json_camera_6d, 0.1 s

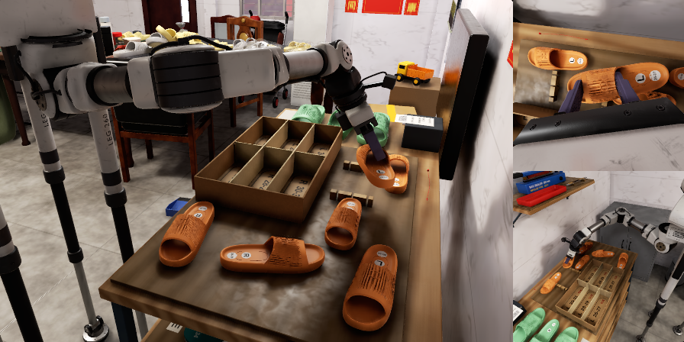R 265 -50 893, 50 78 38, -1 44 -90, 56. Base. Camera 513, 0 -89 -46
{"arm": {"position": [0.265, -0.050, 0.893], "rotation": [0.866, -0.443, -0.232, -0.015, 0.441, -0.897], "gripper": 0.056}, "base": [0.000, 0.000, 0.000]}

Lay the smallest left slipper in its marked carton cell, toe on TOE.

{"arm": {"position": [0.237, -0.066, 0.922], "rotation": [0.832, -0.555, -0.001, 0.287, 0.431, -0.855], "gripper": 0.048}, "base": [0.000, 0.000, 0.000]}
